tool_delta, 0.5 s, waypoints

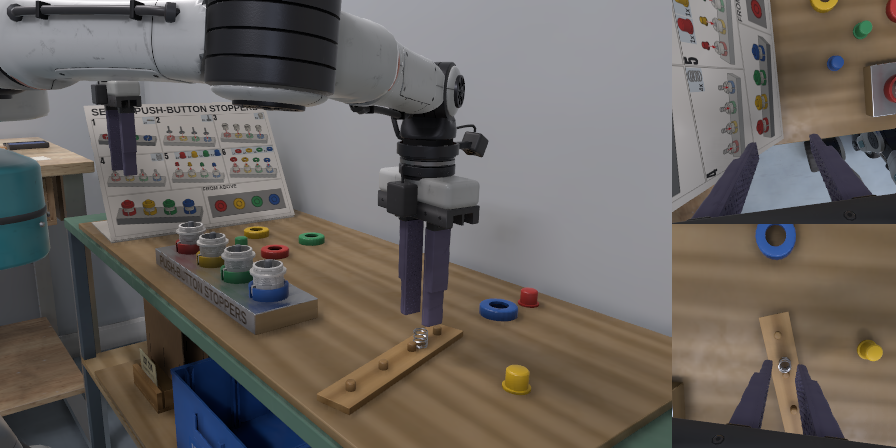R 104 277 672, 0 100 0, 51 0 -86, 31. L -418 179 1163, 0 100 0, 59 0 -81, 67. Base. Camera 344, 0 25 97, 100 0 0

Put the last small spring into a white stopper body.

R500500522500501500469 L500500500 B500500500
